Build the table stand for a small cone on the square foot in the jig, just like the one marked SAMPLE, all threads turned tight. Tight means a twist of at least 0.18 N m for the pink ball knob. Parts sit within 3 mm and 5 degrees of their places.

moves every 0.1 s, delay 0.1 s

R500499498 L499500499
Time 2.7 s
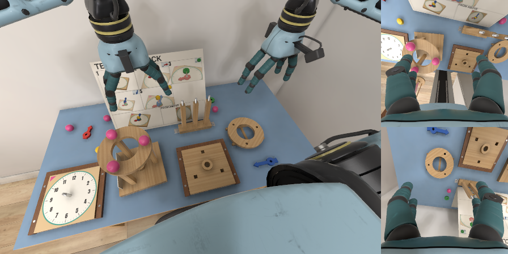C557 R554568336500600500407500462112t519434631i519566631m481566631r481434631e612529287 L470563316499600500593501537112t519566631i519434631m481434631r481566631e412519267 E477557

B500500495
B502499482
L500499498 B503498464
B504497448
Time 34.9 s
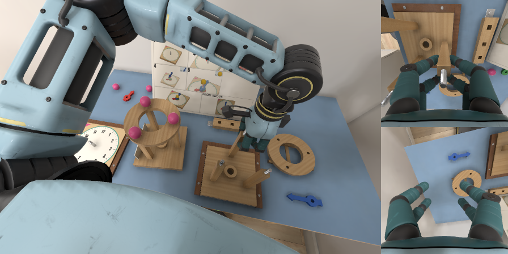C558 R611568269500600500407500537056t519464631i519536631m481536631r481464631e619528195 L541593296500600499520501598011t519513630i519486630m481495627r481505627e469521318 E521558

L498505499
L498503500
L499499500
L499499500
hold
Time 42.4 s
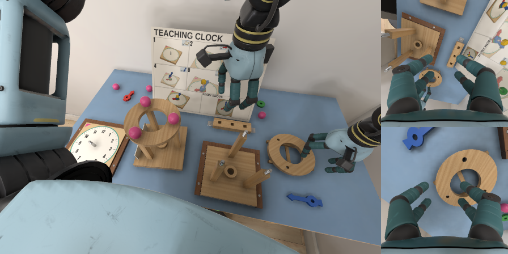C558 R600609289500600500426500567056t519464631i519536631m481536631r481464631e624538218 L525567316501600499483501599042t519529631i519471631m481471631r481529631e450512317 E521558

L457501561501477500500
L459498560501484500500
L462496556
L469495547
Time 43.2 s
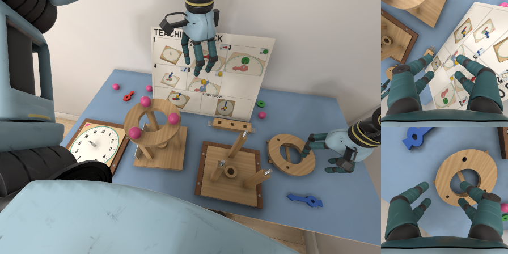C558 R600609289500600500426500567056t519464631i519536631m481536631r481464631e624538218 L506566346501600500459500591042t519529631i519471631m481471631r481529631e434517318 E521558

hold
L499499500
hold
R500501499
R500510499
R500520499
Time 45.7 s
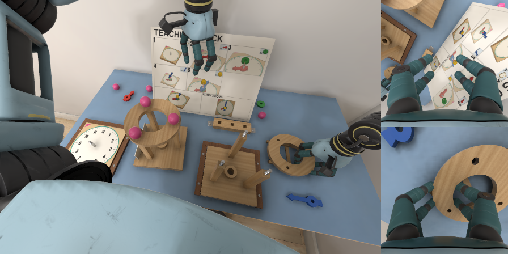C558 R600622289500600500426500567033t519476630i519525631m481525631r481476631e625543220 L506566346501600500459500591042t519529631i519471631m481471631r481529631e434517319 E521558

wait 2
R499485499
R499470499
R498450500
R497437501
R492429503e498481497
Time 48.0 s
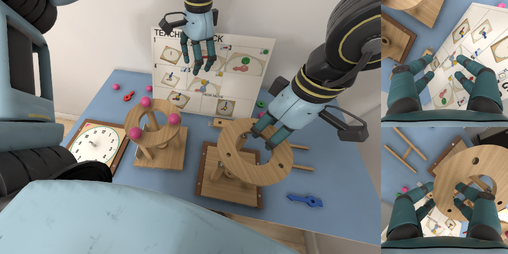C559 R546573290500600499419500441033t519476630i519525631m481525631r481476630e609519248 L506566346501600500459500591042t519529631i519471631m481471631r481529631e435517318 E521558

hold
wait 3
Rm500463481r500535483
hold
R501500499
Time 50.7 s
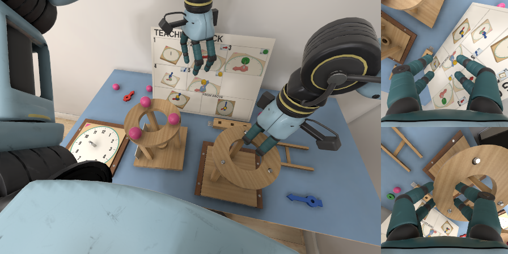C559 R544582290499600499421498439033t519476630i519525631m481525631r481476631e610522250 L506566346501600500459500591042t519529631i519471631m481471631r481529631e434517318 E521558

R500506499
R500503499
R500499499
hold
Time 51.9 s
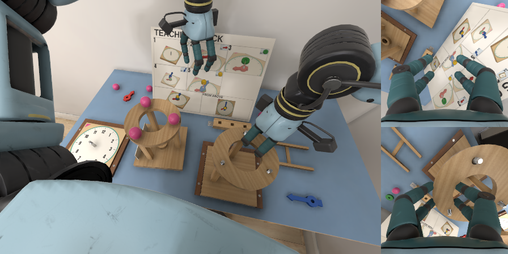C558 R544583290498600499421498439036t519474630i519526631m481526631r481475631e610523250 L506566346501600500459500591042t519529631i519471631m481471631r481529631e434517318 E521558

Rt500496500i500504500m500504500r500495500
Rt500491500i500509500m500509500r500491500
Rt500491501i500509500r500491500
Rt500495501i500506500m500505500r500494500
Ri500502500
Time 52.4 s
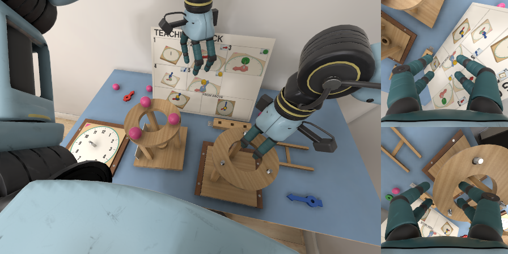C559 R544583290498600499421498439055t519465631i519535631m481535631r481465631e610523250 L506566346501600500459500591042t519529631i519471631m481471631r481529631e434517318 E521558

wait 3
R500486499t499505500i500495500m500495500r500505500
R500471499500498500500
R503453502501485499500t500505500i500495500m500495500
R507444505501469499500i500496500m500496500r500503500
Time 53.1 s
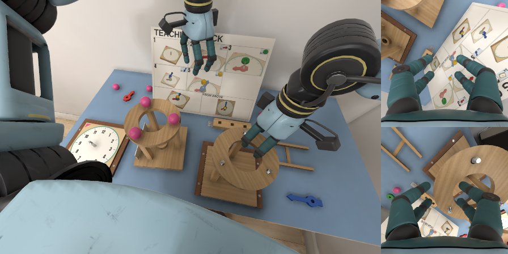C559 R544580290498600499421498439048t518468631i519533631m481532631r481468631e610522249 L506566346501600500459500591042t519529631i519471631m481471631r481529631e434517318 E521558

R515446514500454499500t500508498i500488498m500488498r500512498
R522455522500445499500t500503500i500496500m500496500r500503500
R528470530500440499500t500499500i500501500m500501500r500500501
R530484535500438498500r500496501
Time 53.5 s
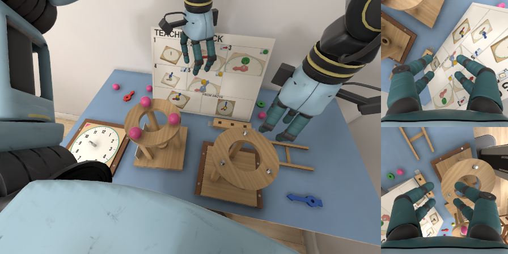C558 R548564294499600500450499414034t519475630i519525630m481524630r481475630e609520249 L506566346501600500459500591042t519529631i519471631m481471631r481529631e434517319 E521558

R529496538500438498500e497512513
R527505539500438498500
R524512538499438498500
R523516537500438498500
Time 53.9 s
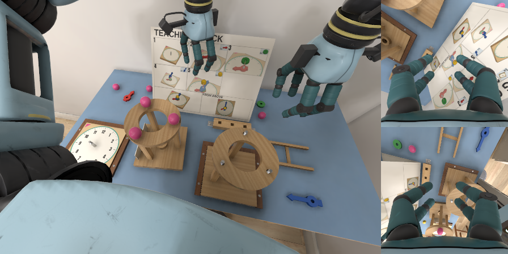C559 R558561306501600499520499402042t519471631i519529631m481528631r481471631e608525253 L506566346501600500459500591042t519529631i519471631m481471631r481529631e434517318 E521558

R521519535500438498500
R520521534500438498500
R519523532499438498500
R518525532499438498500
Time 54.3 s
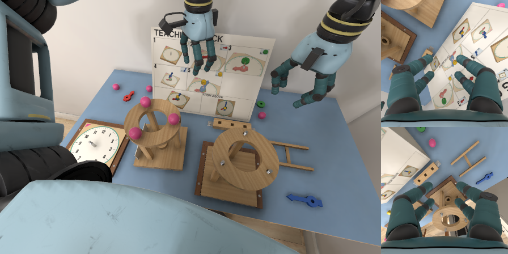C559 R564566316502600499570498429042t519471631i519529631m481529631r481471631e607529257 L506566346501600500459500591042t519529631i519471631m481471631r481529631e434517318 E521558

R518527531498438499500
R518529530498438499500
R518531528498438499500
R518532527498438499500e492512510
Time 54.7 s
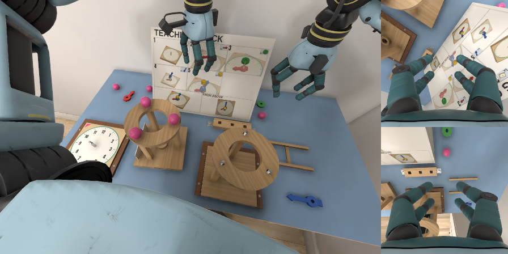C559 R570574327504600499600496494042t519471631i519529631m481529631r481471631e604535262 L506566346501600500459500591042t519529631i519471631m481471631r481529631e434517318 E521558

R518535525498438498500e492513510
R518538524498438498500
R517541522498438498500
R517545521497438499500
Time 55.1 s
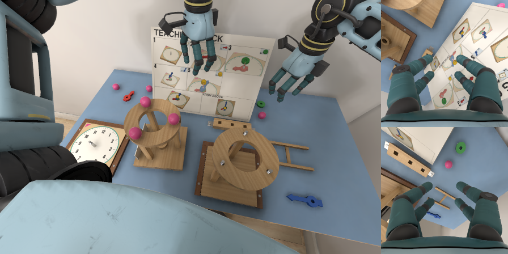C559 R575583334506600499587496549042t519471631i519529631m481529631r481471631e602538265 L506566346501600500459500591042t519529631i519471631m481471631r481529631e434517318 E521558

R516551517497438499500
R514555513497440498500
R510553508497448498500
R506546504498458498500
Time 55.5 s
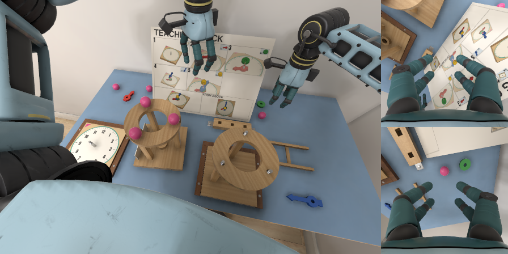C559 R580598340507600499540498592042t519471631i519529631m481529631r481471631e600544267 L506566346501600500459500591042t519529631i519471631m481471631r481529631e434517318 E521558

R503532501498472499500
hold
hold
hold
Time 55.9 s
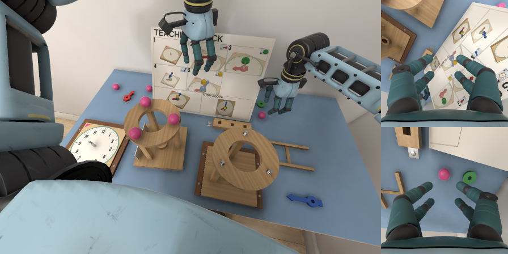C559 R582610341508600499504500600042t519471631i519529631m481529631r481471631e599549268 L506566346501600500459500591042t519529631i519471631m481471631r481529631e434517318 E521558

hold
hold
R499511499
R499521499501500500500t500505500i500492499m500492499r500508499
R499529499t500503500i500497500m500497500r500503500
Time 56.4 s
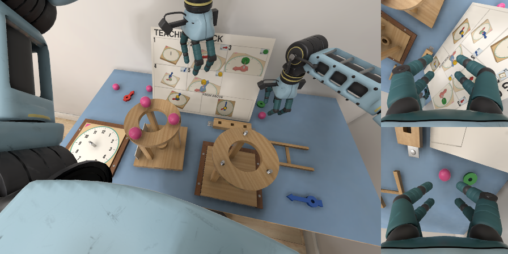C559 R582611341508600500503500600042t519471631i519529631m481529631r481471631e599550268 L506566346501600500459500591042t519529631i519471631m481471631r481529631e434517318 E521558

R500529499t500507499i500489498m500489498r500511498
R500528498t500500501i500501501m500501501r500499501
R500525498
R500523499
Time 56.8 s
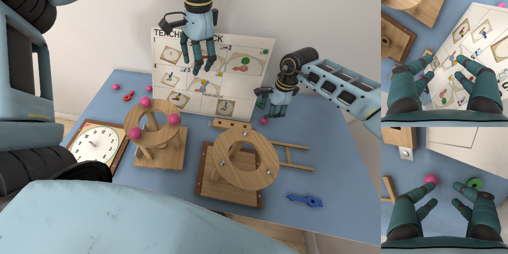C558 R582618342508600500503500600030t519477630i519523630m481522630r481478630e599553269 L506566346501600501459500591042t519529631i519471631m481471631r481529631e434517319 E521558

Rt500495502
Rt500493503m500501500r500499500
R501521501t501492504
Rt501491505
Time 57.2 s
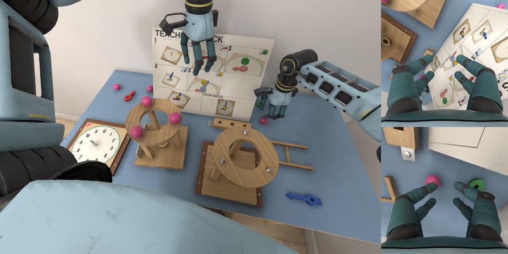C558 R582619342506600499502501600031t518479628i519526631m481525631r481475631e598554271 L506566347501600501459500591042t519529631i519471631m481471631r481529631e435518320 E521558

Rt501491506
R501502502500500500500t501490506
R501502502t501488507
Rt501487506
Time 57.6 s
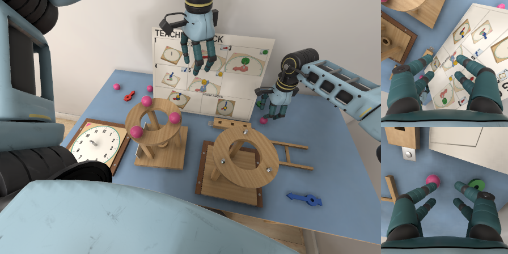C558 R582618342504600497502503600033t518477631i519526631m481526631r481474631e598554270 L506566347501600500459500591042t519529631i519471631m481471631r481529631e435517319 E521558

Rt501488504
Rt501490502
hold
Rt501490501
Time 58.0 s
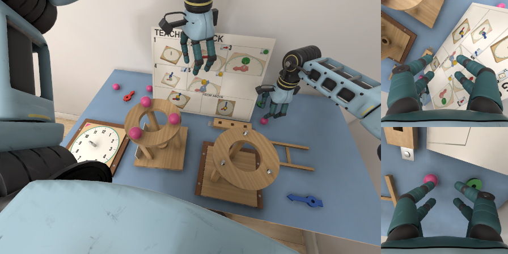C558 R582618342505600497502502600035t519475633i519526631m481526631r481474631e598553269 L506566346501600500459500591042t519529631i519471631m481471631r481529631e434517319 E521558

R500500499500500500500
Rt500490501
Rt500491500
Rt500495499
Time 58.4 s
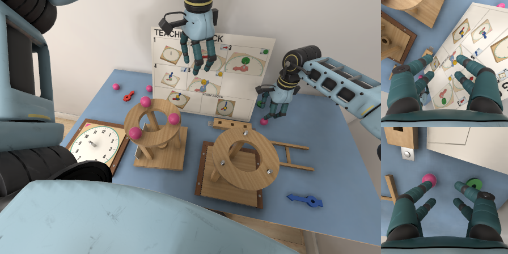C559 R582618342504600497502503600042t519468634i519526631m481526631r481474631e597553269 L506566346501600500459500591042t519529631i519471631m481471631r481529631e434517318 E521558

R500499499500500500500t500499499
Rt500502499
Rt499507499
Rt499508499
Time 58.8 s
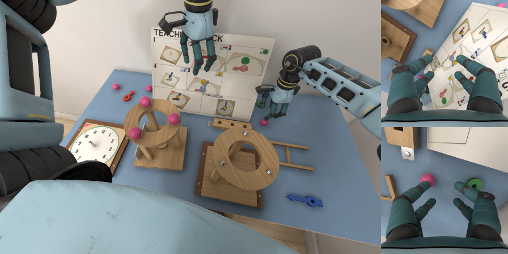C559 R582618342504600497502503600042t519468632i519526631m481526631r481474631e597553269 L506566346501600500459500591042t519529631i519471631m481471631r481529631e434517318 E521558

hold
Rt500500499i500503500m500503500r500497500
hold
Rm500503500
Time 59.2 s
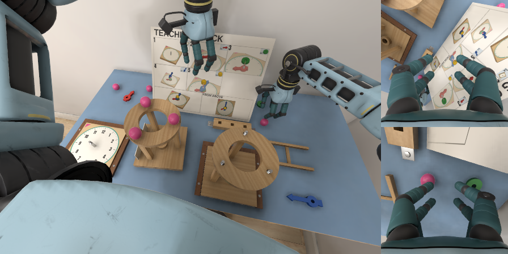C559 R582618342504600497502503600039t518472631i519527631m481527631r481473631e597553269 L506566346501600500459500591042t519529631i519471631m481471631r481529631e434517318 E521558

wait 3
R500495497
R500489496
R499484495
R499482493501500499500
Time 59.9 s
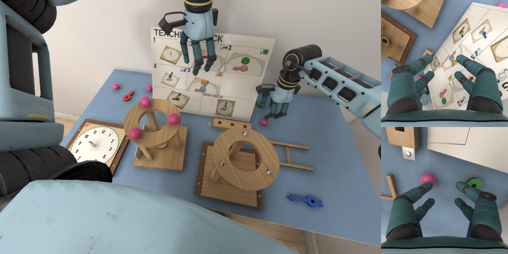C559 R582617341504600497502503600042t519471631i519529631m481529631r481472631e598553269 L506566346501600500459500591042t519529631i519471631m481471631r481529631e434517318 E521558

R499484486502500498500
R500487479502500497500
R501492475502501497500
R501494476
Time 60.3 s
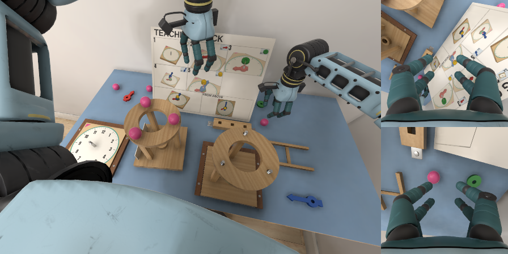C559 R581612338506600499502501600042t519471631i519529631m481529631r481472631e601550266 L506566346501600500459500591042t519529631i519471631m481471631r481529631e434517318 E521558

R501497483501500498500
hold
hold
R500499498
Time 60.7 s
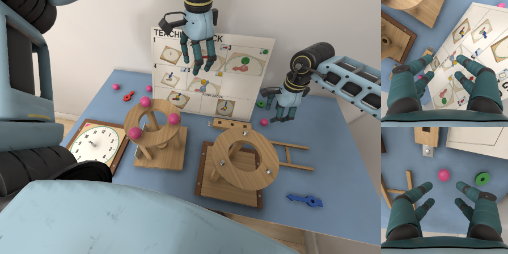C559 R582610333508600500502500600042t519471631i519529631m481529631r481472631e606549262 L506566346501600500459500591042t519529631i519471631m481471631r481529631e434517318 E521558

hold
hold
R499510499i500499500m500499500r500501500
R499521499t500504499i500492498m500492498r500508498
R499528498t500503500i500497500m500497500r500502500
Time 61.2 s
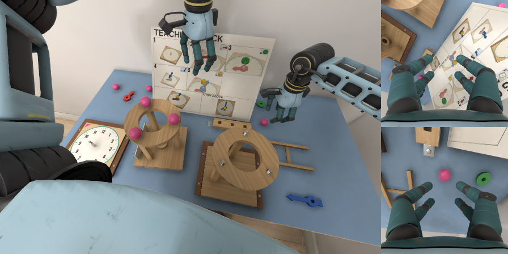C559 R582612333509600500502500600041t519471631i519528631m481529631r481472631e606549262 L506566346501600500459500591042t519529631i519471631m481471631r481529631e434517318 E521558

R500529499t500506499i500491498m500491498r500510498
R500527498t500499500i500501500m500501500r500499500
R500525499t500500501i500502501
R500518498i500504501m500504501r500496501
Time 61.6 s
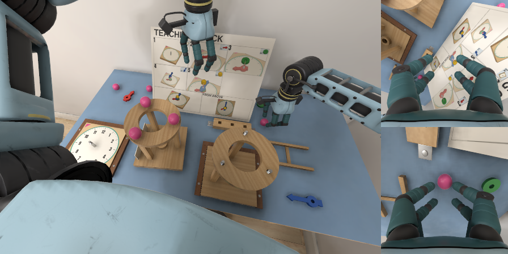C559 R582620332508600500502500600032t519475630i519523630m481523630r481478630e605553262 L506566346501600500459500591042t519529631i519471631m481471631r481529631e434517318 E521558

hold
hold
hold
R499500499500501501500
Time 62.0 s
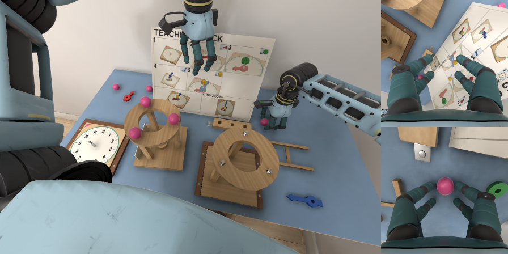C559 R582624332509600500502500600036t519474631i519526631m481526631r481474631e605555262 L506566346501600500459500591042t519529631i519471631m481471631r481529631e434517318 E521558

hold
hold
R500499500500500500500t500507500i500494500m500494500r500506500
Rt500513500i500488500m500488500r500512500
R499499500i500488500m500488500r500512500
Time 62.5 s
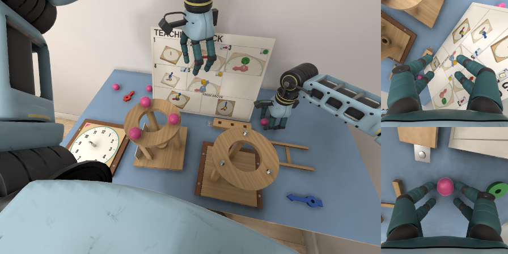C559 R581624332508600500503500600030t519478631i519524631m481524631r481477631e605555262 L506566346501600500459500591042t519529631i519471631m481471631r481529631e434517318 E521558

Rt500502499i500497499m500497499r500503499
Rt500504497i500492497m500497498r500504498
Rt500506496i500487494m500495496r500506496
Ri500488495m500494497r500506497
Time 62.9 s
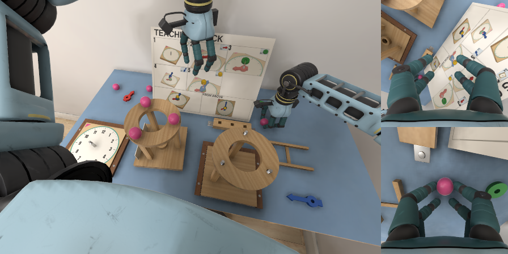C559 R581624333508600500503500600025t519481632i519522632m481516630r481484630e605555263 L506566346501600500459500591042t519529631i519471631m481471631r481529631e434517318 E521558

R500499499t500510498i500486496m500493498r500507498
Ri500487496r500504499
hold
Rt500509497
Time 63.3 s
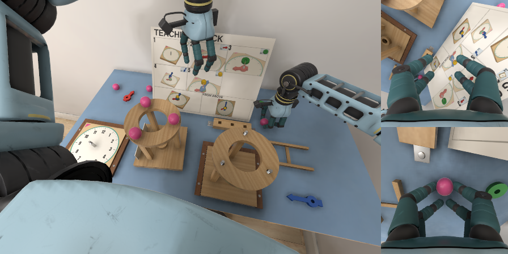C559 R581624333508600500503500600024t519481631i519521631m481509628r481491628e605555263 L506566346501600500459500591042t519529631i519471631m481471631r481529631e434517318 E521558

hold
hold
hold
hold
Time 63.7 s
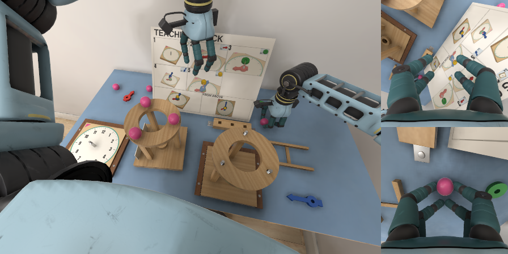C559 R581624333508600500503500600023t519482631i519521631m481508627r481492627e605555263 L506566346501600500459500591042t519529631i519471631m481471631r481529631e434517318 E521558

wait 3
R499486499t500511496i500482494m500497498r500504498
R498471498t500519492i500471487m500486492r500515492
R490454496t500526487i500461478m500476485r500524485
R481444492i500460477r500523485
R471440487t500526487i500459476m500477485
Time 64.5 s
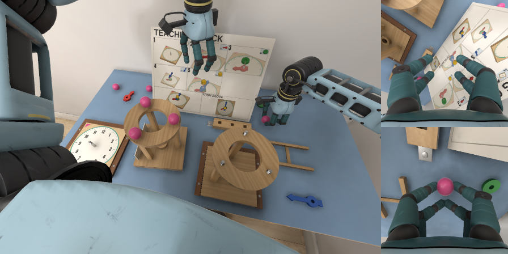C559 R581618332508600500503500600022t519483631i519521631m481506626r481495626e606552262 L506566346501600500459500591042t519529631i519471631m481471631r481529631e434517318 E521558

R464439483500499500500
R459441479500495500500
R457443475500490500500
R456445471499481500500
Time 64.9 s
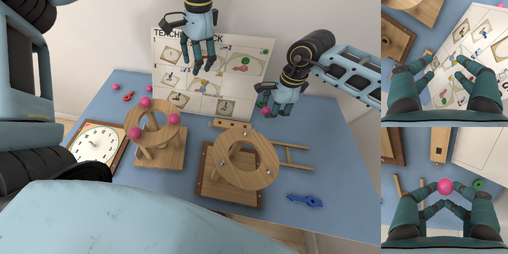C559 R571599328508600501501499600022t519483630i519521631m481505626r481495626e606545262 L506566346501600500459500591042t519529631i519471631m481471631r481529631e434517318 E521558

R456447467499473500500
R457449463499467500500
R457452459499464500500
R459458455499464500500e495479499
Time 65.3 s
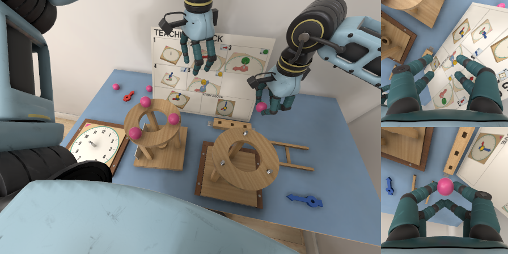C559 R556581318508600503474499596022t519483630i519521631m481505626r481495626e605537262 L506566346501600500459500591042t519529631i519471631m481471631r481529631e434517318 E521558

R462466452499467500500
R470479455499476500500
R478490462499484500500
R487498475
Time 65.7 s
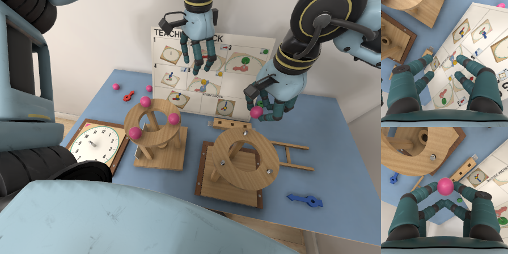C559 R546572306507600506446499584022t519483630i519521631m481505626r481495626e604532261 L506566346501600500459500591042t519529631i519471631m481471631r481529631e434517318 E521558

R493500486
hold
hold
hold
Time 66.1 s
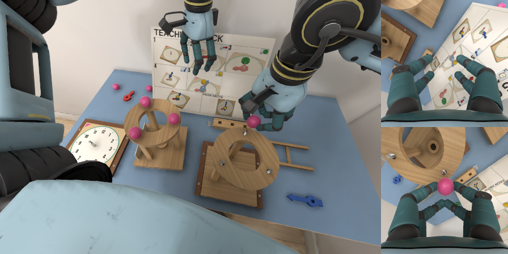C559 R542571300507600506440500580022t519483630i519521631m481505626r481495626e604532261 L506566346501600500459500591042t519529631i519471631m481471631r481529631e434517318 E521558

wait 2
R499501498500498500500
R497503497500495500500
R496505497500493500500
R496505496500492500500
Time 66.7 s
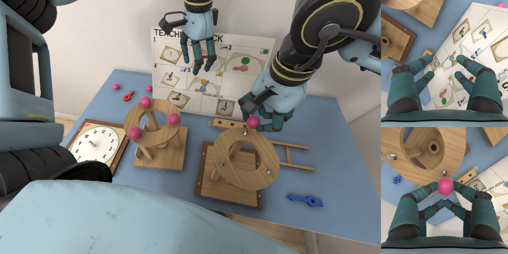C559 R542571300506600505439500579022t519483630i519521631m481505626r481495626e604532261 L506566346501600500459500591042t519529631i519471631m481471631r481529631e434517318 E521558

R496506496500492500500
R496505496500492500500
R496505496500493500500t500525488
R496505497500493500500
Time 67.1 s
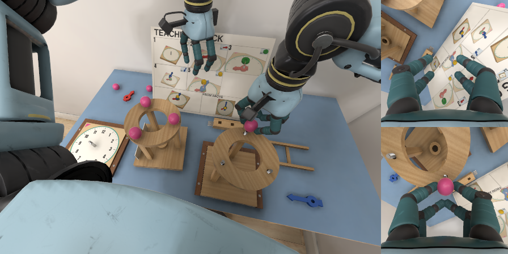C559 R541573299506600506432500574022t519483630i519521631m481505626r481495626e604533262 L506566346501600500459500591042t519529631i519471631m481471631r481529631e434517318 E521558

R497506497
R499507498
R500507498
R500507499
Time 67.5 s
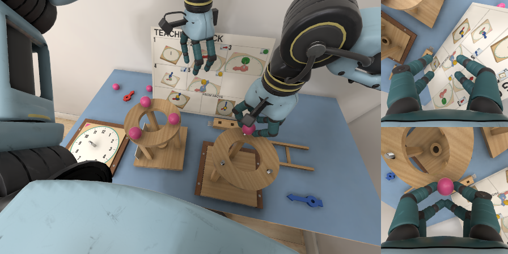C559 R540575299506600506428500570022t518483630i519521631m481505626r481495626e604534262 L506566346501600500459500591042t519529631i519471631m481471631r481529631e434517318 E521558

R500507499
R500507499
hold
hold
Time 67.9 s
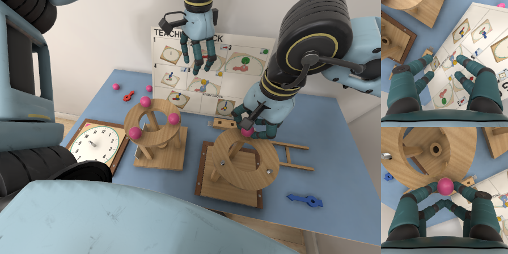C559 R540578299506600506428500569022t518483630i519520631m481505626r481495626e604535262 L506566346501600500459500591042t519529631i519471631m481471631r481529631e434517318 E521558

R500499499
hold
hold
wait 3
R502500496499524500500
